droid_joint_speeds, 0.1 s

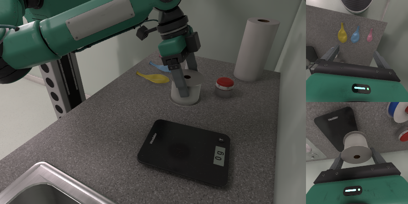R joints 75 38 -59 83 -117 91 -147, 753 -266 170, 36 3 -93, -7 100 1, 83. L joints 109 33 -86 110 -70 98 -101, 492 94 289, 0 0 -100, 0 100 0, 110. Torso joints 677. Camera 880 -688 420, -39 71 -58, 88 48 0

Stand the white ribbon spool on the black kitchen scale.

[-0.16, 0.15, -0.02, -0.32, 0.01, -0.35, -0.40, 0.34, 0.00, 0.00, 0.00, 0.00, 0.00, 0.00, 0.00, 0.00, 0.000]
